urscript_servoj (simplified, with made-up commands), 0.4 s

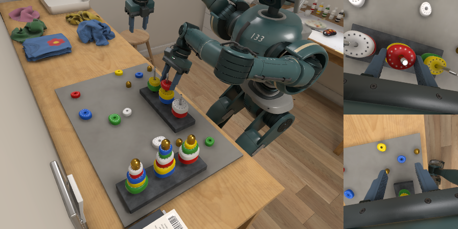R joints 138 48 -124 99 -70 95 117, 452 -302 255, 5 -21 -98, -97 -25 0, 54. L joints 106 6 -98 106 -98 89 115, 413 -33 139, 39 10 -92, 27 -96 1, 53. Torso joints 318. Base. Camera 716 672 700, -31 -65 -69, -93 37 6
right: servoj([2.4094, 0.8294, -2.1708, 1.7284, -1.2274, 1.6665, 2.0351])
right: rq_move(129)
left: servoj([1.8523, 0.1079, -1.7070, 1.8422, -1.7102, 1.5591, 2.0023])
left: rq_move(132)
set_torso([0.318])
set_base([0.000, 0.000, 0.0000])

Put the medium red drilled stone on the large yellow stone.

left: servoj([1.8161, 0.0999, -1.7436, 1.8468, -1.7546, 1.5334, 2.0245])
left: rq_move(97)
set_base([0.000, 0.000, -0.0001])
